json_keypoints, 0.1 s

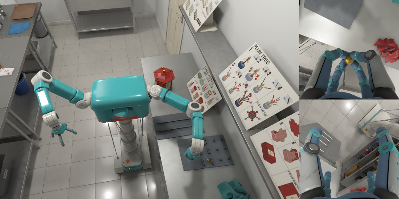R 294 -385 1283, 0 0 -100, 0 100 0, 126, tips 0 -73 123, 72 0 123, 0 72 123, -72 0 123. L 534 429 1170, 1 0 -100, 35 94 0, 9, tips 0 11 121, 12 0 121, 0 -11 121, -11 0 121. Base. Camera 933 86 2451, -58 9 -81, 15 99 0
{"right": {"points": [294.2, -384.7, 1403.3, 293.9, -457.7, 1283.3, 293.8, -311.6, 1283.4], "thumb": [0.0, -72.6, 123.2], "index": [72.4, 0.0, 123.3], "middle": [0.0, 72.4, 123.3], "ring": [-72.4, 0.0, 123.3]}, "left": {"points": [533.0, 430.0, 1289.6, 539.0, 443.1, 1169.6, 528.7, 415.9, 1169.6], "thumb": [0.0, 11.1, 121.0], "index": [11.6, 0.0, 120.7], "middle": [0.0, -11.4, 120.9], "ring": [-11.0, 0.0, 120.8]}, "base": [0.0, 0.0, 0.000]}

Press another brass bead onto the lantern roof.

{"right": {"points": [293.9, -384.7, 1403.4, 293.8, -457.7, 1283.4, 293.7, -311.6, 1283.5]}, "left": {"points": [532.8, 430.0, 1289.7, 537.3, 438.9, 1169.7, 530.2, 420.2, 1169.7], "thumb": [0.0, -22.6, 87.3], "index": [-30.0, 0.0, 68.2], "middle": [0.0, 30.4, 67.4], "ring": [30.6, 0.0, 67.4]}, "base": [-28.3, -0.2, 0.003]}
